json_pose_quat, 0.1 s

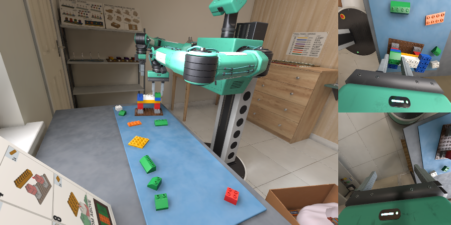R 464 -320 192, 0 -1 -100, 18 98 -1, 110. L 457 -22 129, -1 0 -100, 96 -27 -1, 34. Base. Camera 776 788 401, -40 -82 -40, -91 42 6
{"right": {"position": [0.464, -0.320, 0.192], "rotation": [0.000, 0.092, 0.996, -0.007], "gripper": 0.110}, "left": {"position": [0.457, -0.022, 0.129], "rotation": [0.002, -0.796, -0.605, 0.004], "gripper": 0.034}, "base": [0.000, 0.000, 0.000]}

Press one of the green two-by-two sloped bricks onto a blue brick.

{"right": {"rotation": [0.001, 0.092, 0.996, -0.008]}, "left": {"position": [0.456, -0.023, 0.129], "rotation": [0.003, -0.796, -0.605, 0.003], "gripper": 0.041}}
